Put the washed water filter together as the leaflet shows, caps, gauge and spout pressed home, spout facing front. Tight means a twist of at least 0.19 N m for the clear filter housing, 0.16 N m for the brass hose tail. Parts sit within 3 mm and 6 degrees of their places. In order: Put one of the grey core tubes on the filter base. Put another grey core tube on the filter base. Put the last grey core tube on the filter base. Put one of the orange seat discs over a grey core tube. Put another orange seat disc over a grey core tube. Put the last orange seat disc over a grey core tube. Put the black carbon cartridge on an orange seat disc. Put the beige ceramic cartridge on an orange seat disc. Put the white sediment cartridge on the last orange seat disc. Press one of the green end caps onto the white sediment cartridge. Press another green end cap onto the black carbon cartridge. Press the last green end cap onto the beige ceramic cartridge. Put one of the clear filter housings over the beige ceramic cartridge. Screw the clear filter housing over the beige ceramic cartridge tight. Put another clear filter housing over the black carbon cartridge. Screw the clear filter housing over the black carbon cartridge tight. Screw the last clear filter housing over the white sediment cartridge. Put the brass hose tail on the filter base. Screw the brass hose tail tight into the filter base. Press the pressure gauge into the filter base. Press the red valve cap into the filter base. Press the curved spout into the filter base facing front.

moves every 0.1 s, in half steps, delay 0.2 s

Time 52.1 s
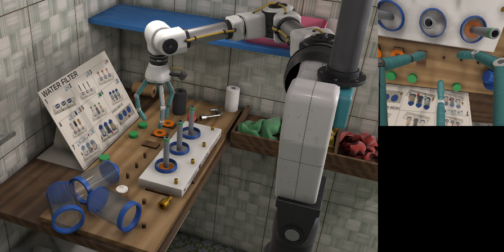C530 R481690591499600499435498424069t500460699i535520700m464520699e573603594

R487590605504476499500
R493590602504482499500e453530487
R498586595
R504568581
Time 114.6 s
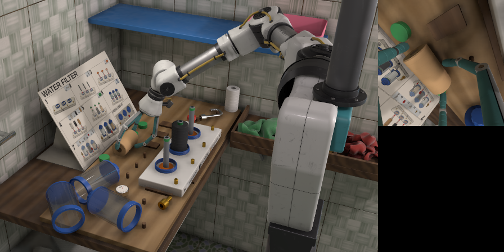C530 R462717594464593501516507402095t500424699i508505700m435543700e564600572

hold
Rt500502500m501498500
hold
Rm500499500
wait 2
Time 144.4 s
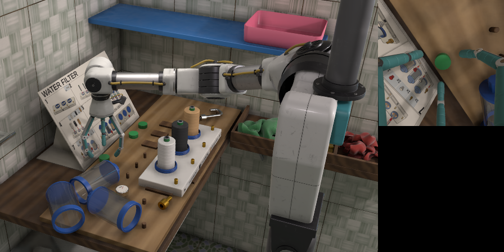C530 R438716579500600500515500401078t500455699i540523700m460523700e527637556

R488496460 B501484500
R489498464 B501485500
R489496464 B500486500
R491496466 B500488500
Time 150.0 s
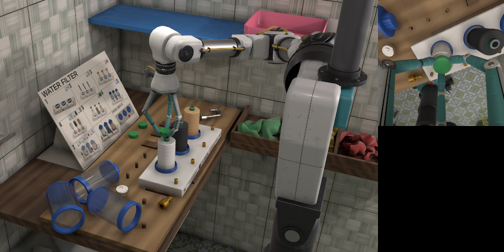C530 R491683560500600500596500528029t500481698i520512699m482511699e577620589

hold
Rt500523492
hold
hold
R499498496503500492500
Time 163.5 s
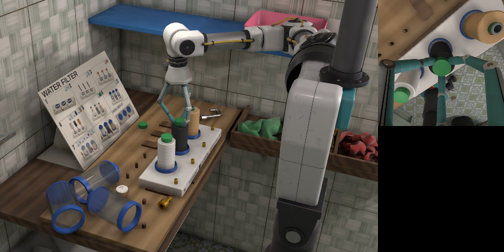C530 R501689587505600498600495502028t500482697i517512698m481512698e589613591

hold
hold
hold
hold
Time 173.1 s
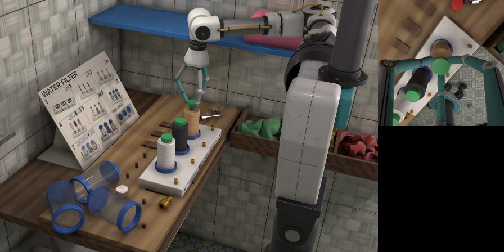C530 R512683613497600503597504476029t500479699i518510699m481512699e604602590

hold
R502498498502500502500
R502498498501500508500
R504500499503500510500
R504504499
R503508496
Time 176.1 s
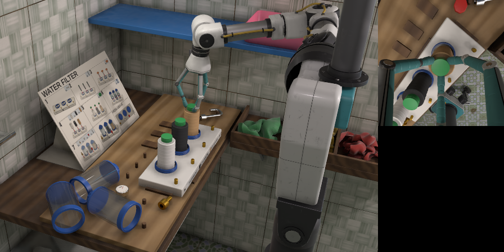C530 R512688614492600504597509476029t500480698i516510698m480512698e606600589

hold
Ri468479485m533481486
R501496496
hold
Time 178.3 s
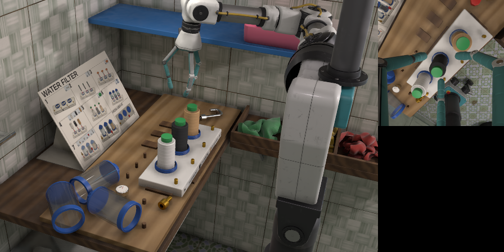C530 R498662598490599499598509480062t500463699i533519699m467519700e594606591

R397480388490492503500e388540494
R395496388490494503500
R397518390492494503500
R398536394491494505500
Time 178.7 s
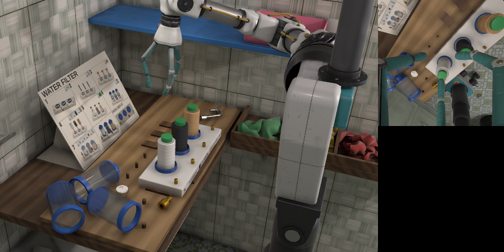C530 R481656579489599492598509484062t500463699i533519699m467519700e573614590

R405562403491494505500
R412580412489494504500
R426604429489494504500
R438620442491494507500
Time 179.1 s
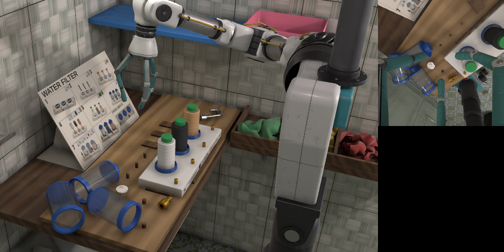C530 R464664562488598486599510487062t500463699i533519699m467519700e557622585

R455632463491494507500
R473634480493496505500
R487616494
R496590501
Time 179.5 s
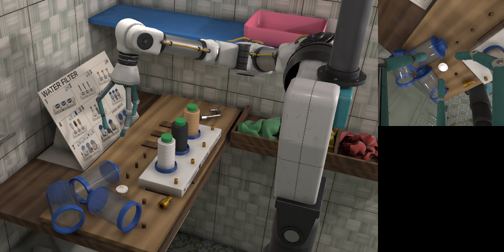C530 R453684552486597480599512490062t500463699i533519699m467519700e552632580

R502552502
hold
R502504498
hold
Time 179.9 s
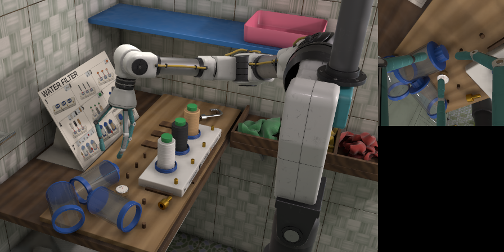C530 R452699552486597479599512490062t500463699i533519699m467519700e553637578

hold
R500514500
R500534500
R500558500
R500570498
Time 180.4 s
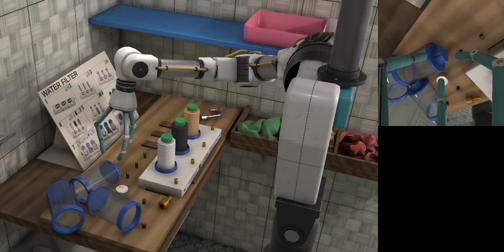C530 R452701553485597479599513490062t500463699i533519699m467519700e554638578

R501568496
R503556496
R502532498
R502514498
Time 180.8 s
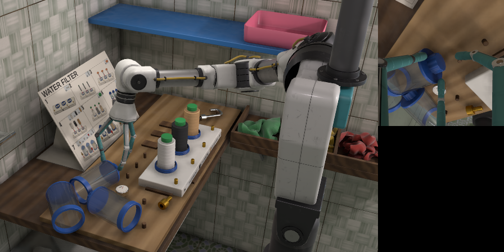C530 R451712553486597479599512490062t500463699i533519699m467519700e554642576

hold
hold
hold
Rt500506500m506496500
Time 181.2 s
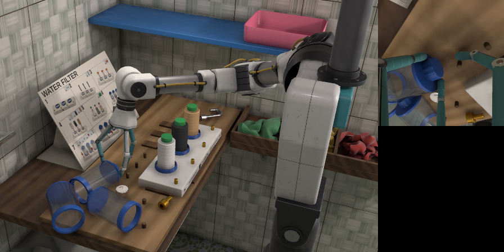C530 R452715553485597479599513490062t500463699i533519699m467519700e554642575

hold
Rm506496500
Rt500505500m506497500
Rt500505500m506497500
Rt500504501m506496500
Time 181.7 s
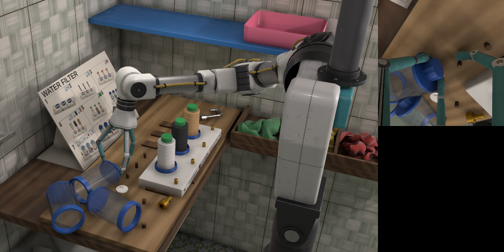C530 R452715553485597479599513490052t500469700i533519699m474516700e554642575

Rt500504501
Rt500505500m506495499
Rt500508499
Rt500510498
Rt500510498
hold
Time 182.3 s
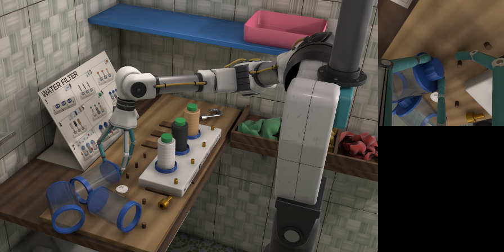C530 R452715553485597479599513490051t500472701i533519699m475517701e554642576

hold
R497472493504500499500
R496444489507500497500
R492416487509500495500
R496406489509500493500
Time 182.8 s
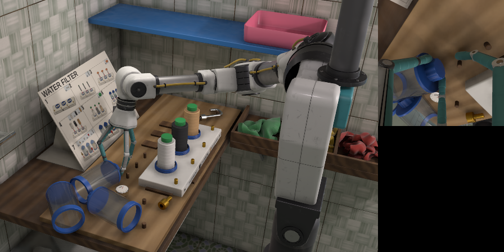C530 R452714553486597480599512490050t500474700i533519699m474518701e553641576

R499408494511500492500
R502418498511500492500
R502428498511500492500
R501436496509498493500
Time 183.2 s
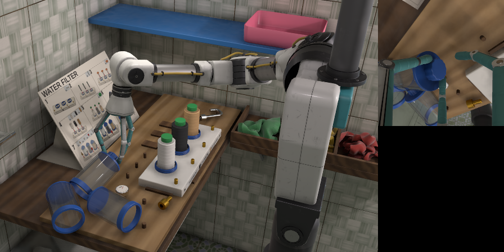C530 R451699552490598486599509490050t500474700i533519699m474519701e548636577

R490450482509500493500
R479464467507500493500
R470476453507500495500
R465480446507500495500
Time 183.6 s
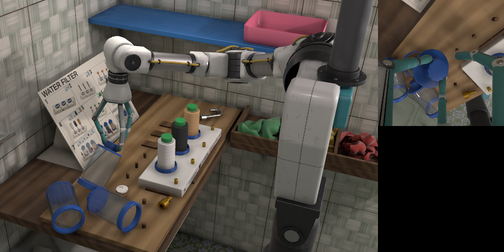C530 R450689551494599491599506491050t500474700i533519699m474519701e542633576

R466486444507500497500
R466490444507500495500
R465496446507500497500
R465502446507500497500e448486470
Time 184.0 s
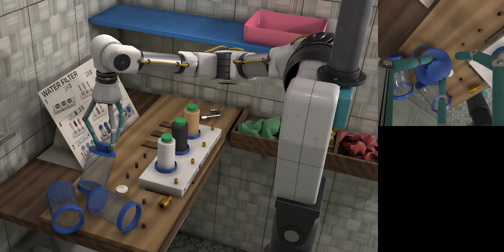C530 R445687543497600495600503491050t500474700i533519699m474519701e533632570

R467506449507500497500e453476477
R470508455507500497500e457478478
R480506469
hold
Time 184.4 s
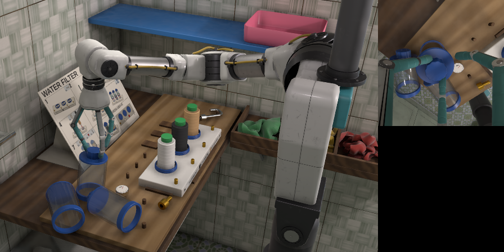C530 R439687535499600499600501491050t500474700i533519699m474519701e524629565

hold
hold
Rt500505499m505494499
R502500498500502500500t500502500m502498500
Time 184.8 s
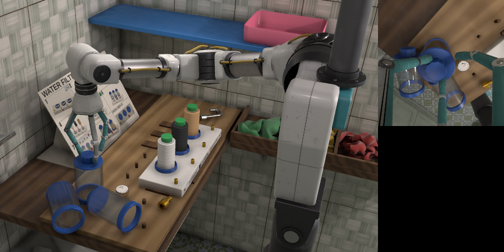C530 R437688532500600500600500491050t500474700i533519699m474519701e522629564

Rt500499500m499500500
Rt500499500i501501500m499501500
Rt500498500i502501500m498501500
Rt500498500i503502500m498501500
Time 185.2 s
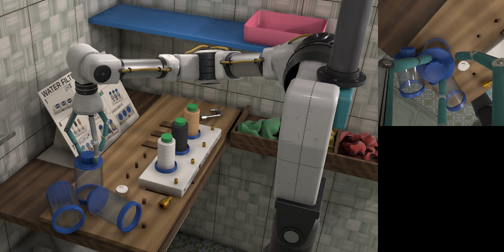C530 R437688532500600500600500490053t500472701i533519699m473519702e522629564

R501498496t500493499i506503500m495502499
Rt500488499i506504501m494501499
Rt500491499i504502501m496500499
R501498496500502500500t500501499i497498500m502496498
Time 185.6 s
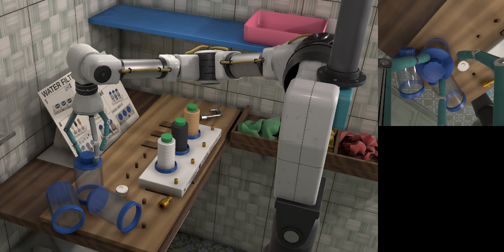C530 R437688532500600500600500490065t500464700i538522699m469521701e522629564

R497498490500516500500t500505500i491495500m503497499
R494500483500532500500t500504499i494497499m506495498
R491500478500542500500t500513497i485491497m517490496
R491502478500542500500t500501500i497499500m499500500
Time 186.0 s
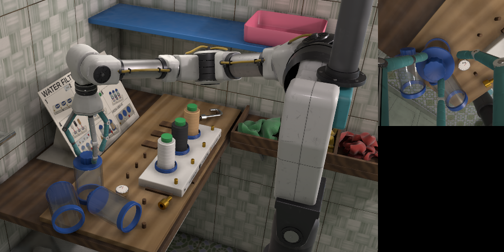C530 R436688531500600500598500483058t500465699i533519700m471517699e522630563

R494500485500528500500i500500501
R497498492t500495502m491502502
Rm497501501
R500496498500502500500t500499500
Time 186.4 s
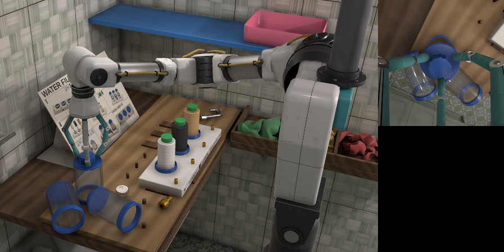C530 R435689529500600500594500465055t500466699i529517699m470517699e520631561

Rm501500500
hold
hold
Rt500505500i496497500m505497500
hold
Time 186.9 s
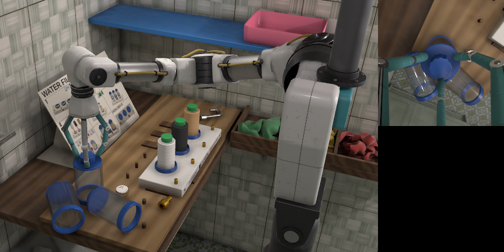C530 R435689529500600500593500464056t500465699i530517700m470517700e520631561

Rt500505500i496498500m505497500
Rt500505500i495498500m505497500
Rt500505500i495498500m505497500
Rt500505500i496497500m501500500
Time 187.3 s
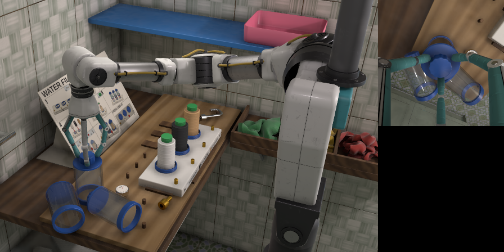C530 R435689529500600500593500464044t500472699i525514700m476514700e520631561

Rt500499500i496497500
Rt500506498i492495498m509495497
Rt500516495i481489493m522487492
Rt500521493i476486490m527484490
R503484496t500520494
R503456496e494466511
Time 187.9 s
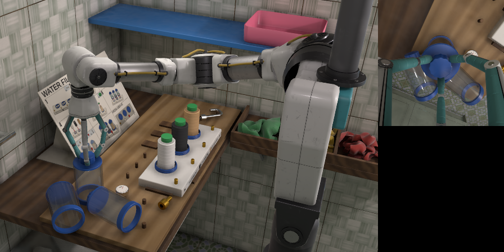C530 R435689529500600500593500464037t500475699i521512699m477513699e520631561

R502426498t500521494i473485489m530482489e489442519
R502406500500504500500t500524492i470483487m533480486e492420527
R512400516500514500500t500527491i466481485m536479485e503410537
R531404539500524500500e523410550
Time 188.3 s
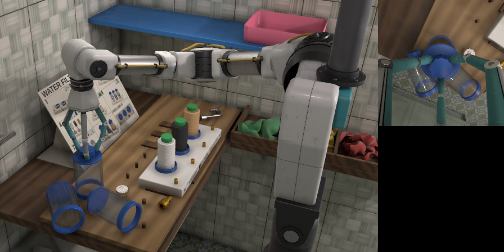C530 R435680529500600500593500463037t500475698i521512699m477513699e519624563

R550412570500534500500e552428562
R570424591500542500500e578434572
R582436605498546500500e591444572
R587444612498546500500e599456567
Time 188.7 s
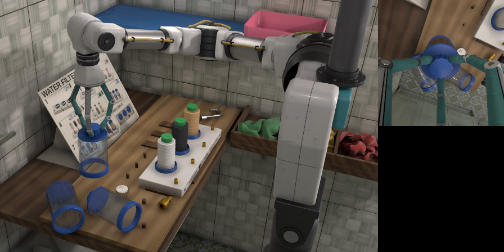C530 R442665539500600500585500448036t500476698i520512699m477513699e526610573

R591452612500546498500e601472557
R593458613500546498500e608476552
R595462613500548498500e605482544
R597466613500548500500e611484540
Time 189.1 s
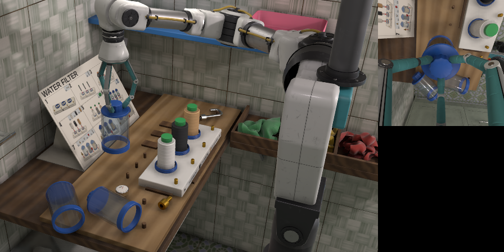C530 R457657559500600500568500427036t500476698i520512699m477513699e543604584

R597468611500548500500e607488532
R599472611500546500500e611486526
R599472609500546498500e608484520
R601476610500546498500e605480515
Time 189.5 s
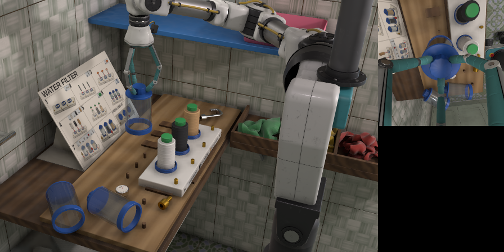C530 R473652578499600499545500410036t500476698i520512699m477513699e562601590

R604478606500546498500
R606480606500546500500
R611484601502546500500
R614488593502546498500
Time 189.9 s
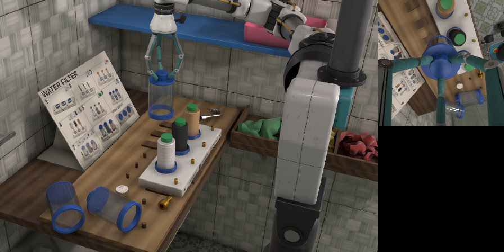C530 R490649598499600499519499402036t500476698i520512699m477513699e580598592

R606494574502540498500t500525492i465482485
R590496547500532498500
R563498523500522500500
R535498507
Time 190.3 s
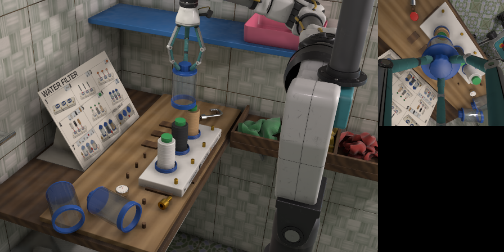C530 R508649612499600500494499400036t500476698i520513699m477513699e596596591

hold
hold
hold
hold
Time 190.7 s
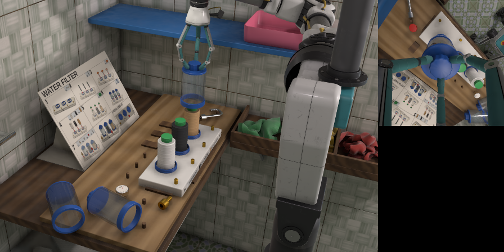C530 R513649613499600499489499401036t500476698i520513699m477513699e600595591

R501508496
R501522496498500500500
R501550496
R502574498
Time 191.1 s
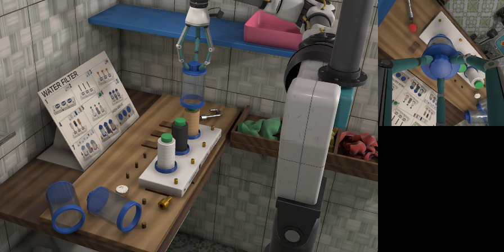C530 R512651613500600499489499401036t500476698i520513699m477513699e600596591

R502598498
R503610496
R503600496500500502500
R501580496
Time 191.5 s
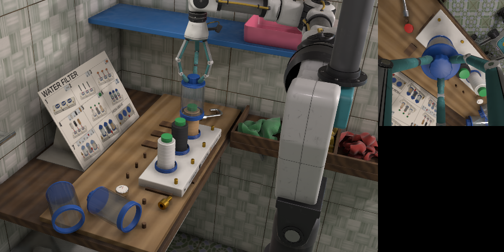C530 R512666613500600498489498401036t500476698i520513699m477513699e602597590

R501554496i466481484m537481485
R503536496
R503518496
hold
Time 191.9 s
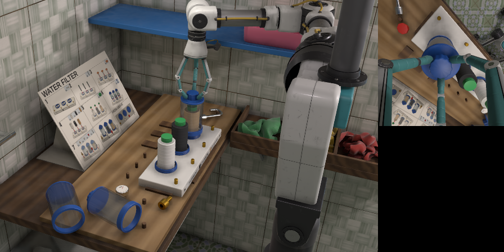C530 R512678613499600498489498401036t500476698i520512699m477513699e602599590

hold
R501500496498548498500
R501500496498596498500
R501500496498634498500
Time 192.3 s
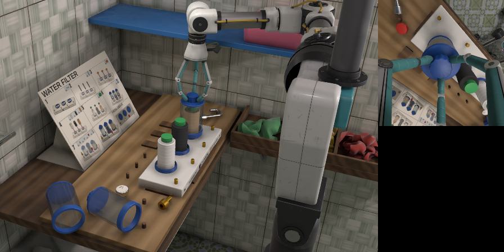C530 R512679613499600498484498401036t500476698i520512699m478514699e602599590

R501500496498646498500i464482484m536479485
R503500496498650498500
R503500496498650498500
R502500498498650498500
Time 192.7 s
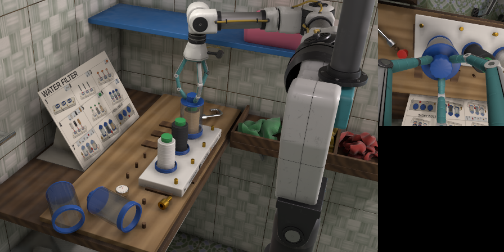C530 R512679613499600498418498443036t500476698i521512699m478514699e602599590

R502500498496650497500
R502500498496650497500e497496504
R502500498496650497500
R502500498497650495500
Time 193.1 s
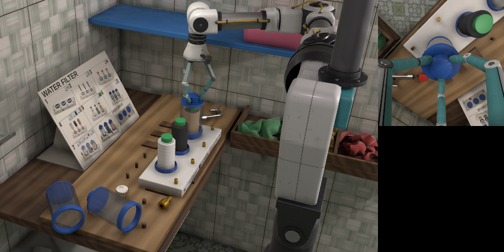C530 R512679613498600498403499526036t500476698i521512699m478514699e602599590

R504500499496650497500t499524493i463483484m535478485
R504500499498650498500
R504500499498650498500
R505500497496650497500
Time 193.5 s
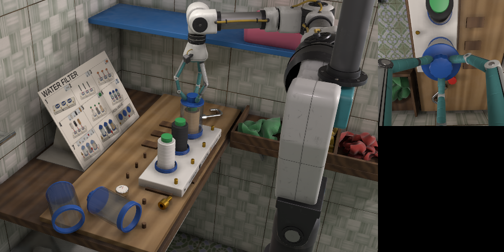C530 R512679613498600498458501591036t500476698i521512699m478514699e602599590

R505500497496652497500
R505500497496652497500
R505500497496650497500
R505500497496650497500
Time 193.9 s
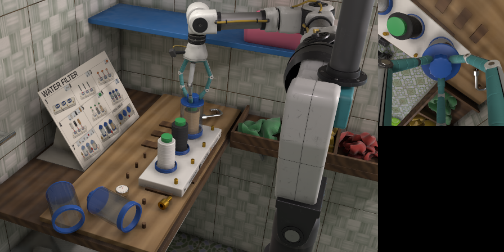C530 R512679613498600499543502590036t500476698i521512699m478513699e602599590

R505500495498642498500
R505500495498602498500
hold
hold
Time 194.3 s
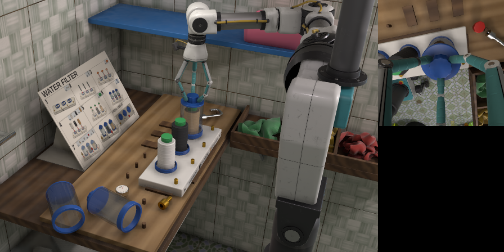C530 R512679614499600499595502532036t500475699i520512699m478513699e602599590

hold
R503500494500502500500
hold
hold
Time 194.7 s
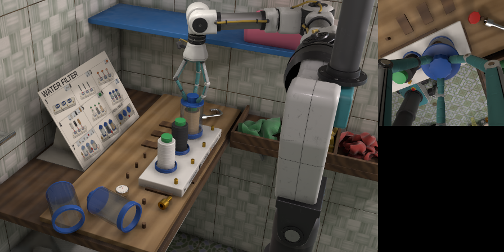C530 R512679614499600499597502525036t500475699i520512699m478513699e602600590

hold
R501496496500500500500
hold
hold
R503496496
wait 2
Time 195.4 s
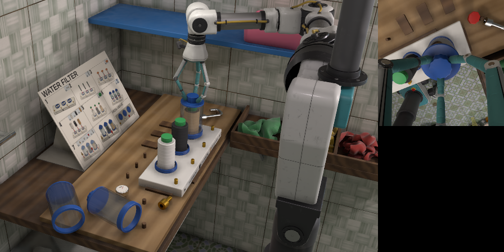C530 R512679614499600499597501524036t500475699i520512699m477513699e602600590

R501496496
hold
Rt500518495i474488490m526486491
R503498494500502500500t500505499i492496498m508496498
R505500495t500499500i501500500m499500500
Rt500499500i501501500m499500500
R503502494498498500500t500498500i501501500m498501500
R503500494t500498500i501501500m498501500
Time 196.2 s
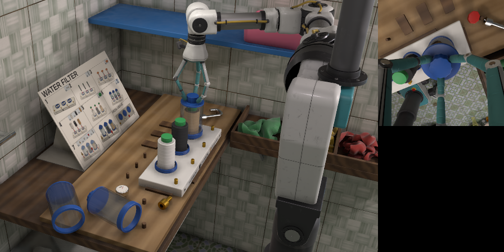C530 R512679614499600499597501524041t500473699i523513699m476513699e602600590

R503498496500488500500t500496500i504503500m496502500
R501498496502456500500t500495500i505504500m497502500
R500498498502418502500t500497500i506504500
R500498498502388502500m499501500
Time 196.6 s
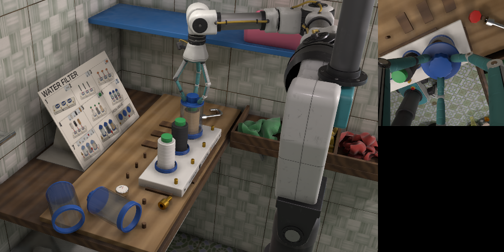C530 R513680613499600499595501532049t500468699i526515699m473515699e602600590

R500496498502374502500i504502501
R500496498502368502500i502501501
R500496498502366502500i500499501m500502501
R501498496502366502500i499498500m500501500
